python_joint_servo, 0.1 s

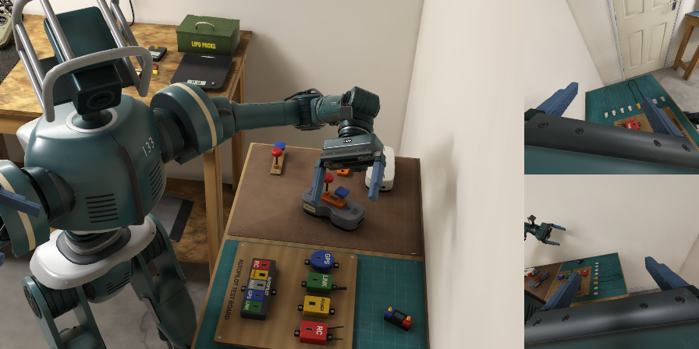R joints 24 69 59 139 -64 90 20, 260 -279 461, 79 54 -29, 58 -81 8, 110. L joints 43 71 -13 111 -64 64 -53, 465 257 353, 49 -77 -41, -85 -32 -42, 110. Torso joints 412. Base. Camera 1065 -543 1162, -57 55 -61, 69 72 1
right.servo_j([0.424, 1.200, 1.034, 2.427, -1.116, 1.572, 0.356])
right.gripper.move(0.110)
left.servo_j([0.754, 1.241, -0.232, 1.934, -1.122, 1.123, -0.925])
left.gripper.move(0.110)
torso.move(0.412)
base.move(0.000, 0.000, 0.000)

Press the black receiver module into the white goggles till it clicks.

right.servo_j([0.425, 1.204, 1.033, 2.425, -1.115, 1.570, 0.357])
left.servo_j([0.845, 1.216, -0.436, 1.902, -1.299, 1.142, -1.164])
